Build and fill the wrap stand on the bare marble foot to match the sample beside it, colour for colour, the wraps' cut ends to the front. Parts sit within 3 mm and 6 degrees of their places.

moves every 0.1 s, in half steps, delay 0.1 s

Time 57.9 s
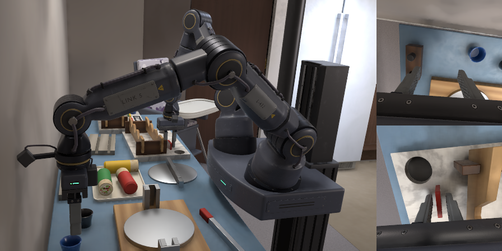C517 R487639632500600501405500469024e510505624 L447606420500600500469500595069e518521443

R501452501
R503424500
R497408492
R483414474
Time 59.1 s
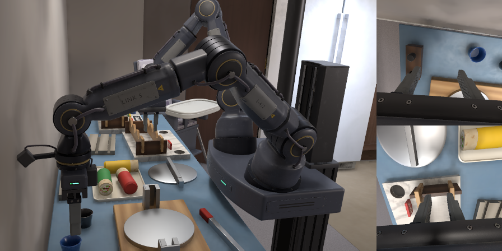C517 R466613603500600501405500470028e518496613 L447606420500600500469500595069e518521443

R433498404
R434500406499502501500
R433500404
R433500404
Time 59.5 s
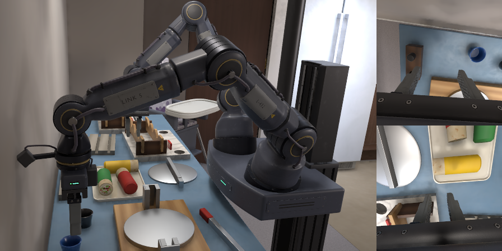C517 R452613583500600500404500471028e504500607 L447606420500600500469500595069e518521443

R433498407
R433498407
R434500406500502500500
R433502404
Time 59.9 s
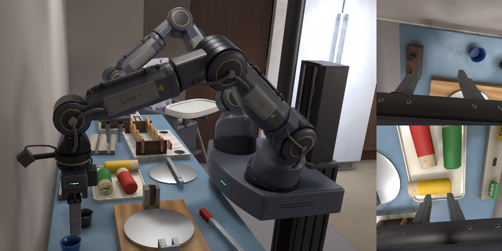C517 R437613564500600500404500471028e491507597 L447606420500600500469500595069e518521443

R433504404
R433510404
R434518406499502501500
R435530408
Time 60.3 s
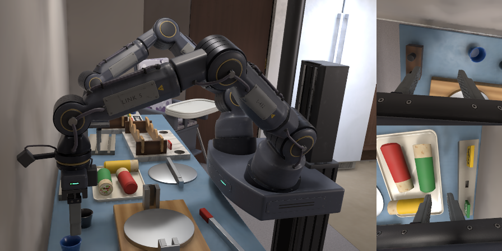C517 R423614544500600501404501472028e479517583 L447606420500600500469500595069e518521443

R441542419
R456554441
R473554462
R488542484
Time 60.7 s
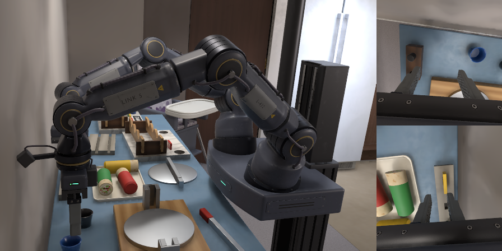C517 R411623527501600500404501473028e470534569 L447606420500600500469500595069e518521443

R496526496
R499510501
hold
hold
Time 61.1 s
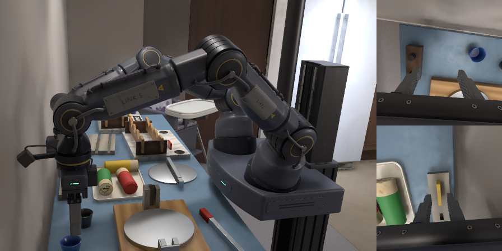C517 R409629524500600500404500473028e469539566 L447606420500600500469500595069e518521443

hold
hold
hold
R502498504
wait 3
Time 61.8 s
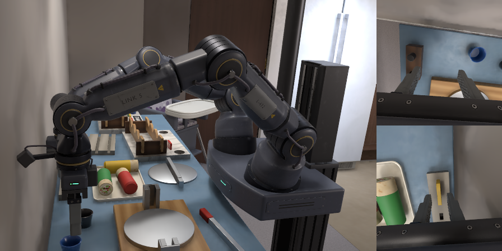C517 R409629525500600500404500473028e469539566 L447606420500600500469500595069e518521443

R503510503
R503522503
R503538503
R500542503
R500536503
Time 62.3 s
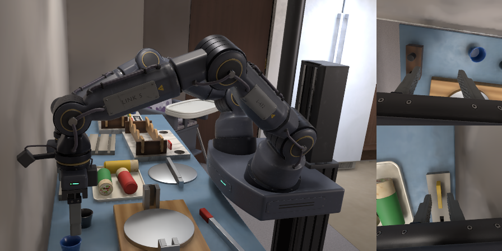C517 R409633525500600500404500473028e468541566 L447606420500600500469500595069e518521443

R503524503
R503510500
hold
hold
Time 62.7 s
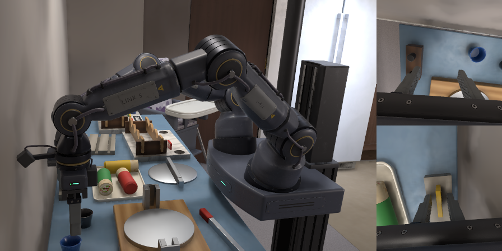C517 R409639525500600500404500473028e467544565 L447606420500600500469500595069e518521443

R503498503500500500472
hold
hold
hold
hold
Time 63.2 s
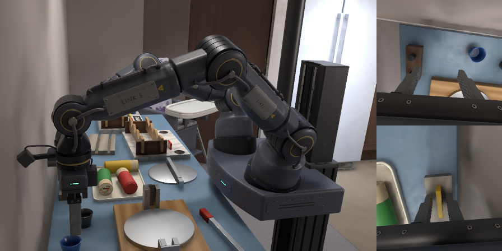C517 R409639525500600500404500473018e467544565 L447606420500600500469500595069e518521443

hold
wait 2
R501496501
R501482501
R501464501
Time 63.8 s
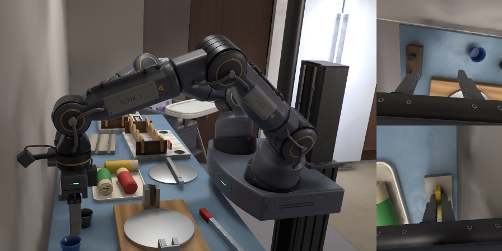C517 R409639525500600500404500473007e467544565 L447606420500600500469500595069e518521443

R506434505
R511408515
R522398536
R531404555
